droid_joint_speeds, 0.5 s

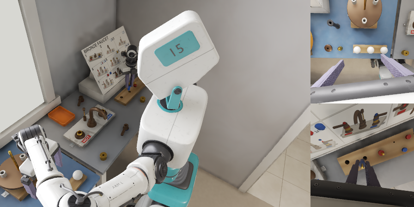R joints 107 78 -119 98 -88 77 -121, 415 -465 87, 1 0 -100, -64 -77 0, 21. L joints -32 121 35 111 114 -80 37, 404 338 231, 0 0 -100, 0 -100 0, 128. Torso joints 354. Base. Camera -3 649 1087, 14 -71 -69, -94 -32 14

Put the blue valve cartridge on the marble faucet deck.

[0.00, -0.56, 0.04, 0.19, 0.11, -0.05, 0.70, 1.00, 0.00, 0.00, 0.00, 0.00, 0.00, 0.00, 0.00, 0.00, -0.001, 0.000, 0.000, 0.000]
